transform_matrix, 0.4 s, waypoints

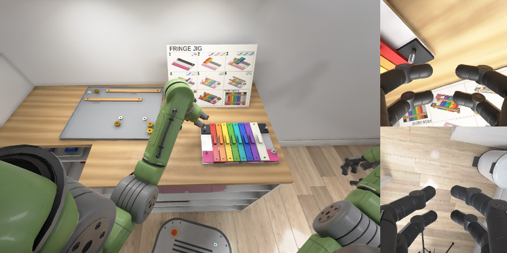R 422 -485 94, 0 0 -100, 91 42 0, 18, tips 18 -17 147, 18 17 146, -18 17 146, -18 -17 146. L 546 106 89, 42 -11 -90, 30 95 3, 24, tips 19 20 131, 18 -20 130, -18 -20 130, -18 20 130. Base. Camera 104 16 641, 58 14 -80, 24 -97 0
right matrix: -0.424 0.905 -0.005 0.422 0.905 0.424 0.000 -0.485 0.002 -0.004 -1.000 0.094; gripper: 0.018; thumb: 0.018 -0.017 0.147; index: 0.018 0.017 0.146; middle: -0.018 0.017 0.146; ring: -0.018 -0.017 0.146
left matrix: -0.856 0.304 0.419 0.546 0.285 0.952 -0.109 0.106 -0.432 0.027 -0.902 0.089; gripper: 0.024; thumb: 0.019 0.020 0.131; index: 0.018 -0.020 0.130; middle: -0.018 -0.020 0.130; ring: -0.018 0.020 0.130
base: 0.000 0.000 0.000

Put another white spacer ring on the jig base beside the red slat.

right matrix: -0.424 0.905 -0.005 0.423 0.905 0.424 -0.001 -0.485 0.001 -0.005 -1.000 0.094
left matrix: -0.906 -0.002 0.424 0.560 0.004 1.000 0.014 0.259 -0.424 0.014 -0.906 0.087; gripper: 0.025; ring: -0.018 0.019 0.130
